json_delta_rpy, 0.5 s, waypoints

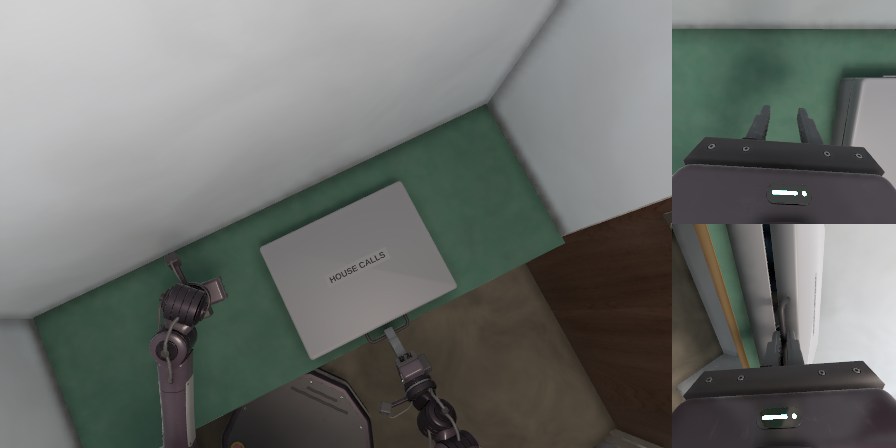R 467 -70 882, 58 70 -41, 26 32 91, 7. L 387 347 944, 13 12 -98, 70 -71 0, 39. Base. Camera 450 61 2110, 16 7 -98, 40 -91 0

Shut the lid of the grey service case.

{"right": {"position": {"x": 1.2, "y": -0.2, "z": -1.4}, "rotation": {"roll": 0.0, "pitch": 0.4, "yaw": 0.0}, "grip": 0.04}, "left": {"position": {"x": 1.0, "y": 0.2, "z": -0.3}, "rotation": {"roll": -0.1, "pitch": 0.0, "yaw": 0.0}}, "base": {"forward": 0.2, "left": -0.1, "turn_left": 0.0}}
